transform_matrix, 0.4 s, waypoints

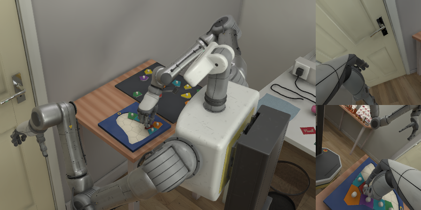R 459 -288 32, 0 0 -100, 9 100 0, 1, tips 16 37 134, 17 62 135, 7 47 77, -11 44 68. L 635 225 224, 0 0 -100, -100 0 0, 104, tips 9 10 133, 25 -112 135, 6 -113 135, -11 -113 131. Base. Camera -297 971 1341, 38 -68 -63, -86 -51 3
right matrix: -0.996 0.088 0.000 0.459 0.088 0.996 0.005 -0.288 0.001 0.005 -1.000 0.032; gripper: 0.001; thumb: 0.016 0.037 0.134; index: 0.017 0.062 0.135; middle: 0.007 0.047 0.077; ring: -0.011 0.044 0.068
left matrix: 0.000 -1.000 -0.003 0.635 -1.000 0.000 0.002 0.225 -0.002 0.003 -1.000 0.224; gripper: 0.104; thumb: 0.009 0.010 0.133; index: 0.025 -0.112 0.135; middle: 0.006 -0.113 0.135; ring: -0.011 -0.113 0.131
base: 0.000 0.000 0.000

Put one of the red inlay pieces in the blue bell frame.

right matrix: -0.996 0.088 -0.001 0.457 0.088 0.996 0.005 -0.290 0.001 0.004 -1.000 0.030; thumb: 0.016 0.040 0.134; index: 0.017 0.061 0.135
left matrix: 0.000 -1.000 -0.002 0.635 -1.000 0.000 0.001 0.226 -0.001 0.002 -1.000 0.224
